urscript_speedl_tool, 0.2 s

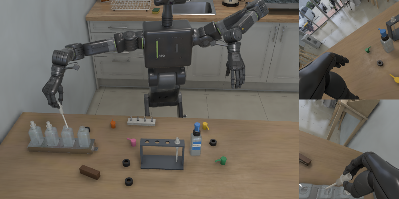R -453 853 1185, 6 99 -8, -43 -5 -90, 8, tips 13 33 123, 24 58 126, 6 54 124, -10 43 56, -22 42 51. L 394 827 1336, 0 100 0, -8 0 100, 96, tips 15 12 123, 21 -106 124, 4 -106 125, -13 -107 122, -28 -104 102. Base. Camera 2014, -1 57 82, 100 2 0

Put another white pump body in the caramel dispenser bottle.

speedl(in_tool([0.007, -0.020, -0.017, 0.00, 0.00, 0.00]), a=5) # right
rq_move(255) # right
set_thumb([0.000, 0.000, 0.000]) # right
set_index([0.000, 0.000, 0.000]) # right
set_middle([0.000, 0.000, 0.000]) # right
set_ring([0.000, 0.000, 0.000]) # right
set_little([0.000, 0.000, 0.000]) # right
speedl(in_tool([-0.013, 0.016, -0.002, 0.01, 0.00, 0.00]), a=5) # left
rq_move(0) # left
set_thumb([0.000, 0.000, 0.000]) # left
set_index([0.000, 0.000, 0.000]) # left
set_middle([0.000, 0.000, 0.000]) # left
set_ring([0.000, 0.000, 0.000]) # left
set_little([0.000, 0.000, 0.000]) # left
set_base([-0.003, 0.002, 0.00])
